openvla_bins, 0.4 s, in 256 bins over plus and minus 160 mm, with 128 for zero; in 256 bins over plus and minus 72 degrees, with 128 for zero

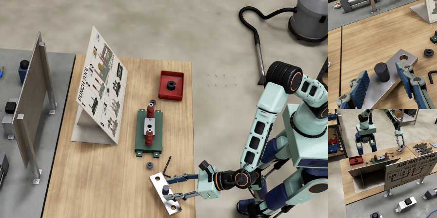R 28 288 1585, -86 22 47, 15 -77 63, 56. Base. Camera 2410, 8 -63 -77

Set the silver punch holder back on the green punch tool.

117 131 134 128 128 128 103 128 128 128
